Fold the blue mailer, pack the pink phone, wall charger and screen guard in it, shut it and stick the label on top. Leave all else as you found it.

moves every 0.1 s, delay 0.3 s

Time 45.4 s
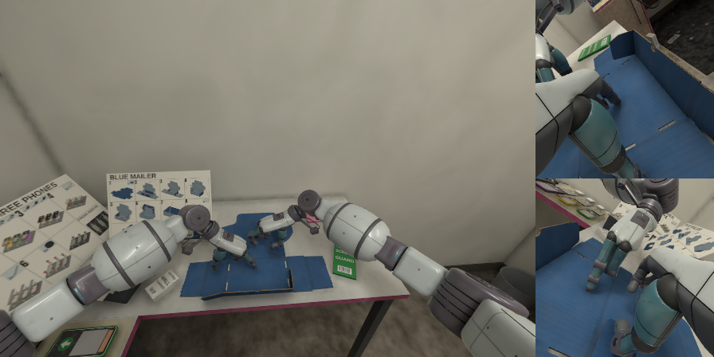C531 R494657387467594498406467493032t523522637i524595639m508554593e602611305 L469663368500600501400500496085t521514650i522371653m508445593e373610284 E499531

hold
Lt498493501
hold
R499503502
hold
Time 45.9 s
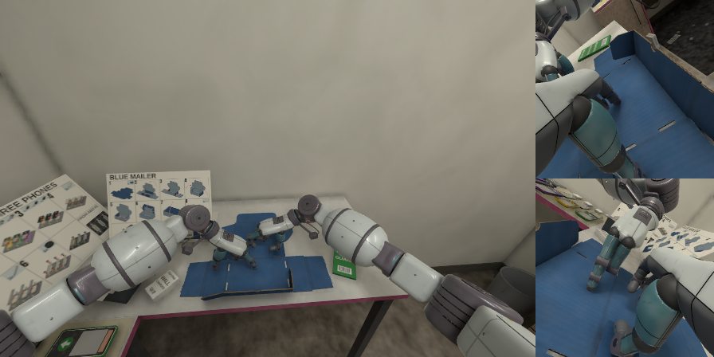C531 R494658387466594498406465493033t523521638i524595639m508554593e601612305 L469663368500600501400500496085t521514651i522372653m508445593e373610284 E499531

Rt501500499
hold
hold
hold
hold
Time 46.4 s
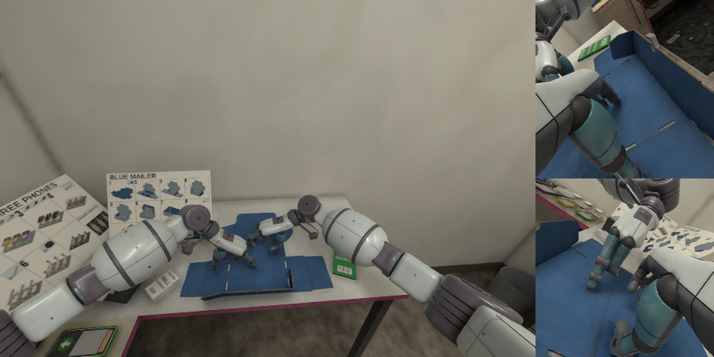C531 R494659387466594498406466493033t524521637i524595639m508554593e601612304 L469663368500600501400500496085t522513651i522371653m508445593e374610284 E499531

hold
R507488503500500494500
R515475504501500487500t500500501e516470512
R523467506502500484500e520462514
R527475503500500485500e519467510
R530481497500500489500e521476501
